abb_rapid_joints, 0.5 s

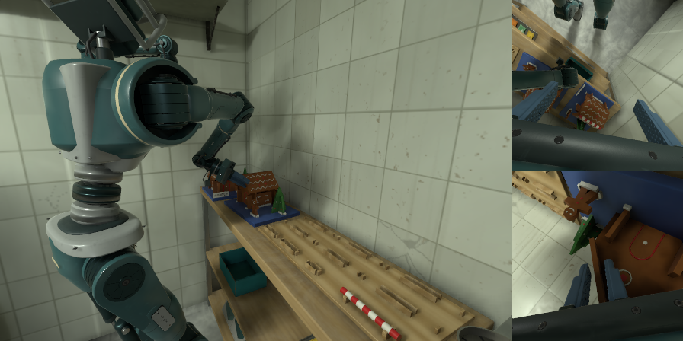R joints 93 -11 -131 84 -110 103 -80, 474 -76 125, 49 -72 -49, 26 66 -71, 22. L joints -20 141 58 116 -38 88 -120, 308 159 446, 0 0 -100, 0 100 0, 110. Torso joints 451. Base. Camera -226 -685 385, 77 60 -22, 62 -79 0
T_ROB_R: MoveAbsJ [93.4,-11.1,-131.2,83.6,-110.2,102.9,-80.4], vmax, fine, tool0;
T_ROB_R: g_MoveTo 21.5;
T_ROB_L: MoveAbsJ [-20.3,140.6,57.8,115.8,-37.7,88.3,-120.1], vmax, fine, tool0;
T_ROB_L: g_MoveTo 110.0;
Set_torso [451.1];
Set_base [0.0,0.0,0.0];

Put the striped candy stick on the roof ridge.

T_ROB_R: MoveAbsJ [97.4,-10.2,-125.5,89.8,-106.4,106.3,-74.2], vmax, fine, tool0;
T_ROB_R: g_MoveTo 35.5;
T_ROB_L: MoveAbsJ [-20.4,140.9,57.8,115.6,-37.6,88.3,-120.1], vmax, fine, tool0;
Set_base [-0.1,-0.2,0.0];
